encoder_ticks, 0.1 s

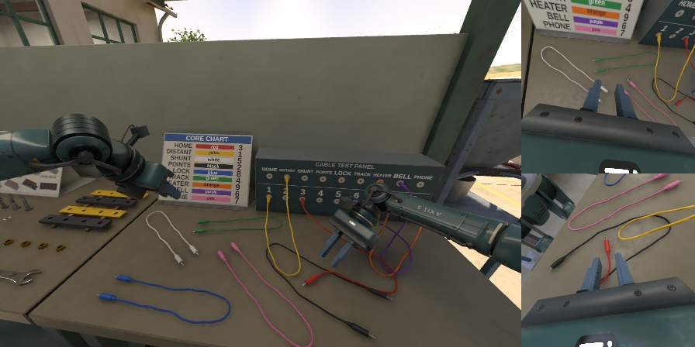R joints 82 37 -91 71 -47 85 -97, 478 -129 58, -41 60 -69, 82 58 1, 26. L joints 131 71 -114 122 -95 67 42, 478 281 227, 60 -11 -79, -18 -98 1, 26. Torso joints 386. Base. Camera 121 11 466, 90 11 -43, 12 -99 0
2980,2473,1008,2851,1511,3018,939,26,3542,2855,748,3432,964,2812,2531,26,386,0,0,2048

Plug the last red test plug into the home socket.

2977,2474,999,2856,1511,3005,937,26,3542,2856,748,3432,964,2812,2531,26,387,0,0,2048
